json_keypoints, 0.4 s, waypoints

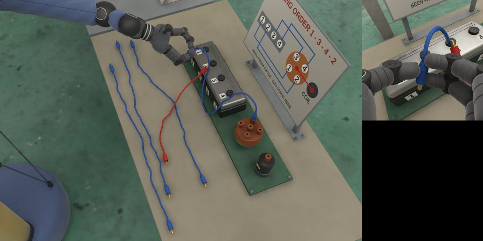R 392 -926 165, 2 -87 -50, -97 10 -21, 5, tips 0 -15 158, 15 12 160, -15 14 160. Base. Camera -581 -921 1251, 52 2 -85, 3 -100 -1
{"arm": {"points": [390.5, -821.9, 224.6, 404.7, -927.1, 167.2, 380.0, -924.5, 162.0], "thumb": [0.0, -15.0, 158.1], "index": [15.2, 11.7, 159.6], "middle": [-15.2, 14.0, 160.1]}, "base": [0.0, 0.0, 0.000]}

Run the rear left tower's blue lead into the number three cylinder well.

{"arm": {"points": [311.9, -878.7, 183.6, 343.0, -994.2, 168.9, 323.3, -997.5, 167.3], "thumb": [0.0, 1.1, 148.4], "index": [15.2, -1.6, 152.1], "middle": [-15.2, -1.8, 152.0]}}
